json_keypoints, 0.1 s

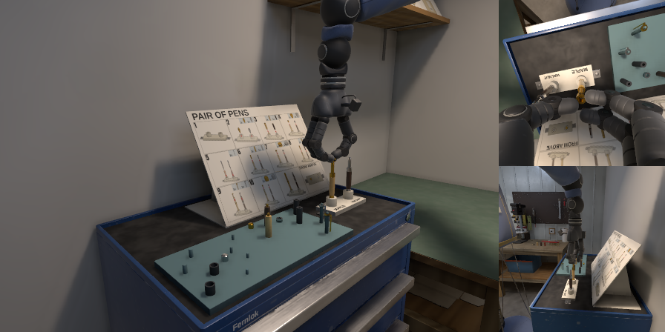R 649 -346 135, 0 0 -100, 41 91 0, 4, tips 0 -16 159, 15 13 161, -15 8 159. Base. Camera 304 400 312, 62 -75 -23, -77 -63 -2
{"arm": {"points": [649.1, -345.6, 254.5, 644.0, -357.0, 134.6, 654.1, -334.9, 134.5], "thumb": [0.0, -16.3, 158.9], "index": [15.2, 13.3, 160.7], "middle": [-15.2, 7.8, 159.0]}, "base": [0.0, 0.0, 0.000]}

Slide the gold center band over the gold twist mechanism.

{"arm": {"points": [649.6, -345.4, 253.8, 645.5, -354.9, 133.8, 653.8, -336.7, 133.8], "thumb": [0.0, -13.5, 157.4], "index": [15.2, 9.2, 158.6], "middle": [-15.2, 7.7, 159.1]}}
